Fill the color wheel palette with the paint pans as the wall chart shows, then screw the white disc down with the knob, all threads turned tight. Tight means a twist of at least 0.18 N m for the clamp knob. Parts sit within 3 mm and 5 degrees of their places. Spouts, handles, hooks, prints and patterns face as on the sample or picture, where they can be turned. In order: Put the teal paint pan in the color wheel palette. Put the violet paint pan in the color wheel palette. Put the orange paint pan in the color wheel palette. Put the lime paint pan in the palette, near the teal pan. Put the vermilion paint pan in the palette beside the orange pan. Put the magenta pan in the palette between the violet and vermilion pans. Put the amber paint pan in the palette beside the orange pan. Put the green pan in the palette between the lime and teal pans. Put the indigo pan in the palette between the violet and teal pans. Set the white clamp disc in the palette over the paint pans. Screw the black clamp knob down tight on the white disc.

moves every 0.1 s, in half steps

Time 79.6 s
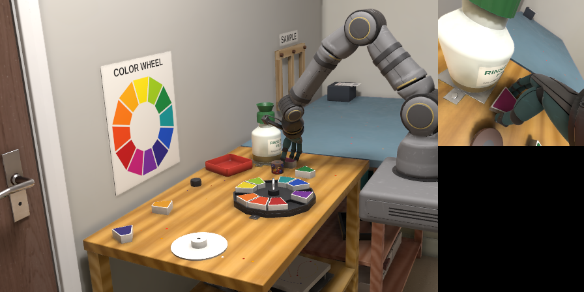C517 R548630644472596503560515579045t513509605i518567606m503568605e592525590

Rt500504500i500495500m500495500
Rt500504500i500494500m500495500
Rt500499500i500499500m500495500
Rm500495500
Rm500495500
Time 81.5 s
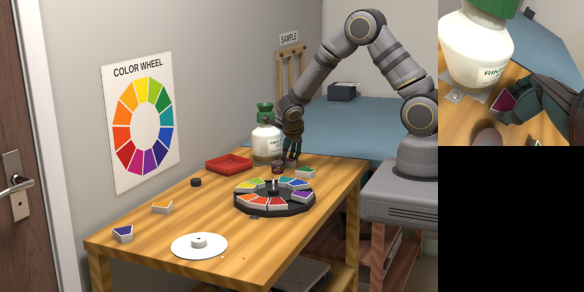C517 R548629644472596503560515579035t512512604i518561605m503558605e592525590

R541452502500490500500t502519497i499488498
R567450504500482500500
R590468505500476500500t502520497
R598490506500474500500t502521496i500486497m500493498
R585514503500478500500
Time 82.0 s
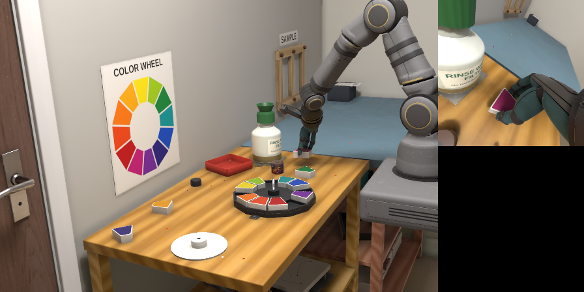C517 R562623645471596500549515586035t513512604i518561606m503558605e603518585

R565528502498484500500i500486496
R538530500498490498500
R520524501
hold
hold
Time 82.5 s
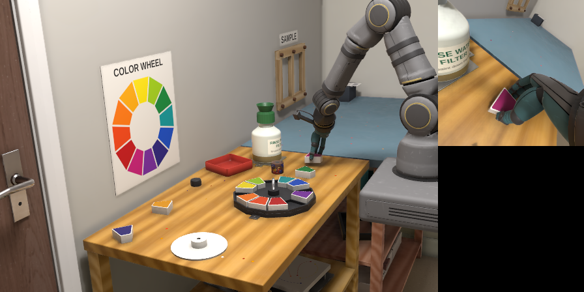C517 R569628645472596497544516589035t513512604i518561605m503558605e604517585

R500502500
hold
hold
hold
R500506502
R500512502
